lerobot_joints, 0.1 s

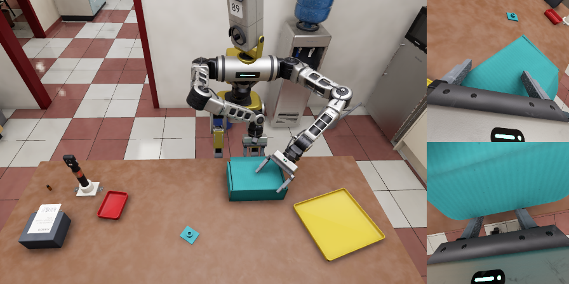R joints 100 7 -116 108 -109 68 108, 397 18 29, 34 0 -94, -1 -100 0, 68. L joints 91 37 -108 88 -75 20 -10, 578 43 98, 44 -67 -60, -80 -60 9, 109. Torso joints 380. Base. Camera 1159 -239 947, -69 5 -72, 5 100 2
{"right_j1.pos": 99.6, "right_j2.pos": 6.6, "right_j3.pos": -116.4, "right_j4.pos": 107.8, "right_j5.pos": -109.3, "right_j6.pos": 67.9, "right_j7.pos": 108.0, "right_grip.pos": 62, "left_j1.pos": 90.8, "left_j2.pos": 36.6, "left_j3.pos": -108.3, "left_j4.pos": 88.2, "left_j5.pos": -74.6, "left_j6.pos": 19.6, "left_j7.pos": -10.1, "left_grip.pos": 99, "t1.pos": 379.6, "forward.pos": 0.0, "left.pos": 0.0, "turn_left.pos": 0.0}

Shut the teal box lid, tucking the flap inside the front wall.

{"right_j1.pos": 100.5, "right_j2.pos": 7.2, "right_j3.pos": -115.5, "right_j4.pos": 107.4, "right_j5.pos": -108.0, "right_j6.pos": 68.2, "right_j7.pos": 106.4, "right_grip.pos": 62, "left_j1.pos": 90.1, "left_j2.pos": 35.3, "left_j3.pos": -105.2, "left_j4.pos": 84.5, "left_j5.pos": -68.4, "left_j6.pos": 27.8, "left_j7.pos": -12.7, "left_grip.pos": 99, "t1.pos": 379.5, "forward.pos": 0.2, "left.pos": 0.0, "turn_left.pos": 0.0}
